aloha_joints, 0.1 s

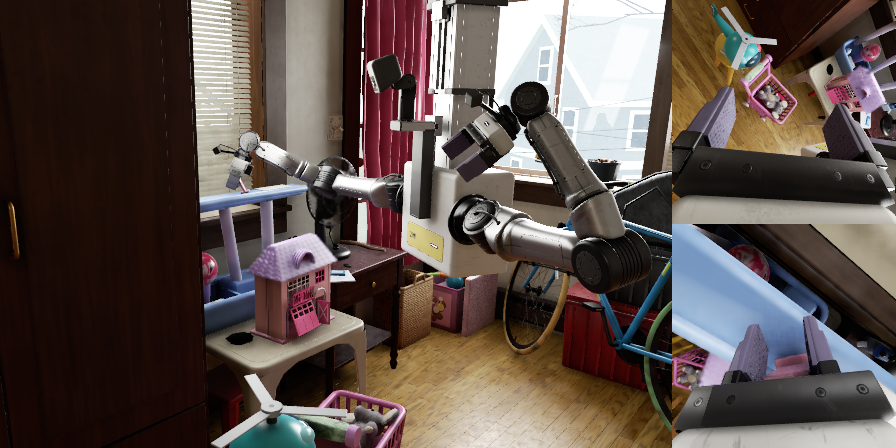R joints 73 74 -40 65 -111 96 2, 501 -715 967, 36 -12 -93, -30 -95 0, 40. L joints 41 89 36 130 -54 99 52, 225 366 1174, 67 -36 -64, -21 -93 30, 94. Torso joints 375. Base. Camera 842 1353 1306, -33 -92 -23, -94 34 1
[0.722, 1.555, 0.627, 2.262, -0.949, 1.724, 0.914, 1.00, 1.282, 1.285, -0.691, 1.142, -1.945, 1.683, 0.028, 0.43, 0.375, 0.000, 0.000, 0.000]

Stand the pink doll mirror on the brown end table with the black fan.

[0.722, 1.554, 0.627, 2.263, -0.950, 1.723, 0.914, 1.00, 1.301, 1.278, -0.691, 1.132, -1.955, 1.696, 0.021, 0.35, 0.375, 0.000, 0.000, 0.000]
